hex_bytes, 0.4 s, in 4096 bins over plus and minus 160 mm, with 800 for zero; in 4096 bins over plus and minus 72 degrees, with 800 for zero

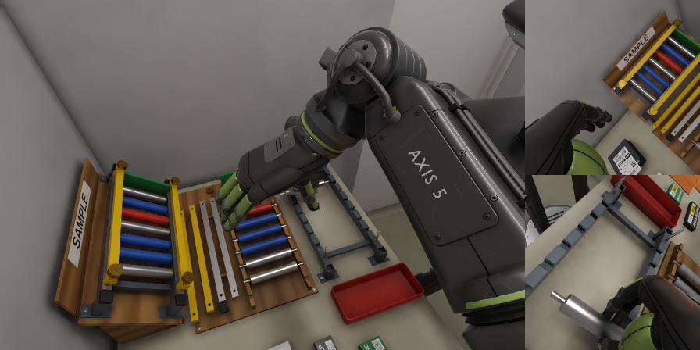R 95 707 661, -11 94 33, 28 35 -90, 18, tips 15 30 124, 23 64 125, 6 64 125, -10 43 56, -22 42 51. L -8 323 267, 0 100 0, 100 0 3, 96, tips 15 12 123, 21 -106 124, 4 -106 125, -13 -107 122, -28 -104 102. Base. Camera 782, -5 70 72, 100 6 0

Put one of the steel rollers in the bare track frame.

9BD5E898285580180EF6A800800800800800800800800800800800800800800800800800800800800800000800800800800800800800800800800800800800800800800800800
